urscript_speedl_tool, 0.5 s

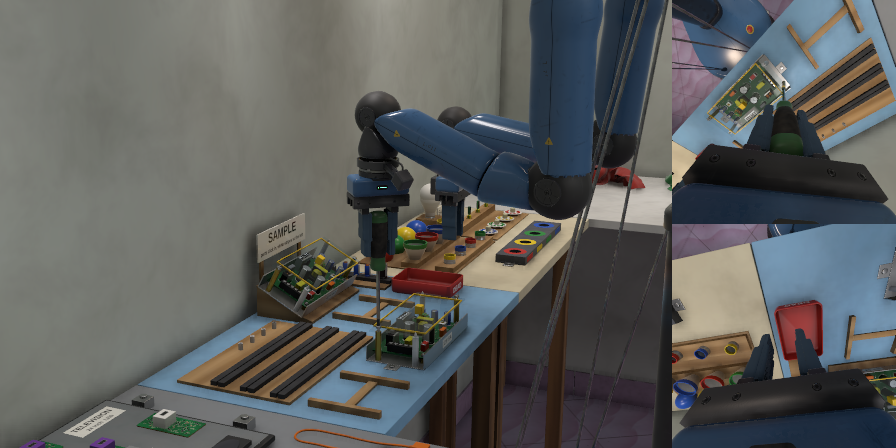R 239 525 2023, 0 100 0, -42 0 -91, 32. L 67 447 1620, 0 100 1, -97 0 -24, 31. Base. Camera 650, 0 24 97, 100 1 0

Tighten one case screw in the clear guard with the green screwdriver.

speedl(in_tool([0.000, 0.000, 0.000, 0.00, 0.00, 0.00]), a=5) # right
rq_move(167) # right
speedl(in_tool([-0.003, -0.003, 0.000, 0.00, 0.00, 2.10]), a=5) # left
rq_move(255) # left
set_base([0.000, 0.000, 0.000])
